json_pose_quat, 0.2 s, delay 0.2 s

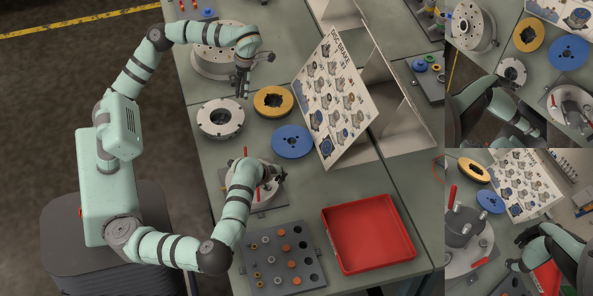R 540 -108 1036, 0 0 -100, 92 38 0, 33, tips 13 16 104, 18 62 105, 4 62 105. L 522 170 1148, -26 -68 -69, 4 -72 69, 81, tips 13 11 103, 18 -89 104, 3 -90 105. Base. Camera 281 -1041 2545, 8 59 -80, 97 -22 -7
{"right": {"position": [0.540, -0.108, 1.036], "rotation": [0.000, 0.556, 0.831, 0.003], "gripper": 0.033, "thumb": [0.013, 0.016, 0.104], "index": [0.018, 0.062, 0.105], "middle": [0.004, 0.062, 0.105]}, "left": {"position": [0.522, 0.170, 1.148], "rotation": [0.373, 0.918, -0.032, -0.128], "gripper": 0.081, "thumb": [0.013, 0.011, 0.103], "index": [0.018, -0.089, 0.104], "middle": [0.003, -0.090, 0.105]}, "base": [0.000, 0.000, 0.000]}

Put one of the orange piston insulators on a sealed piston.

{"right": {"position": [0.541, -0.216, 1.007], "rotation": [-0.001, 0.695, 0.719, 0.000], "thumb": [0.013, 0.017, 0.104]}, "left": {"position": [0.522, 0.169, 1.148], "rotation": [0.373, 0.919, -0.032, -0.127]}}
